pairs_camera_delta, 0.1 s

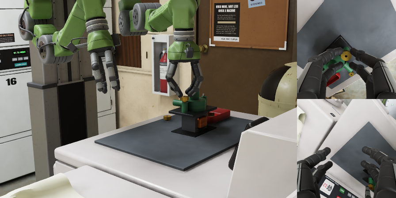R -107 -35 1079, 20 98 -3, 2 3 100, 68, tips 18 -42 147, 18 42 147, -18 42 146, -18 -42 147. L 105 -22 1181, 2 98 21, -100 4 -8, 13, tips 19 14 146, 18 -15 147, -18 -14 147, -18 14 146. Base. Camera 378, -2 -98 -22

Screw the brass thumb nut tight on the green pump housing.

R: position x=+0 y=+0 z=+0 grip=+1 thumb thumb_x=+0 thumb_y=-1 thumb_z=+0 middle middle_x=+0 middle_y=+1 middle_z=+0 ring ring_x=+0 ring_y=-1 ring_z=+0 | L: position x=+1 y=+1 z=-1 rotation rx=-0.4 ry=-27.3 rz=-6.1 grip=+1 thumb thumb_x=+0 thumb_y=+1 thumb_z=+0 index index_x=+0 index_y=+0 index_z=+0 middle middle_x=+0 middle_y=-1 middle_z=+0 ring ring_x=+0 ring_y=+1 ring_z=+0 | base forward=+0 left=+0 turn_left=+0.0
